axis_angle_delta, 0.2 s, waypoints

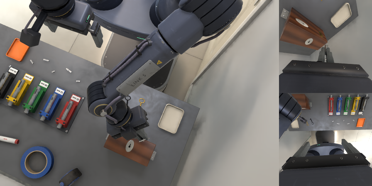R 375 -39 1201, 0 0 -100, 0 -100 0, 110. L 544 193 986, 21 55 -81, -61 72 33, 5. Camera 564 192 1716, -20 -7 -98, -34 94 0

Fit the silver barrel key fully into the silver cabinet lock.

right position: 0.0 0.0 0.0; rotation: 0.47 -0.84 -0.27 0.1
left position: 1.6 -1.5 0.0; rotation: -0.27 -0.36 0.89 19.6; gripper: 0.0
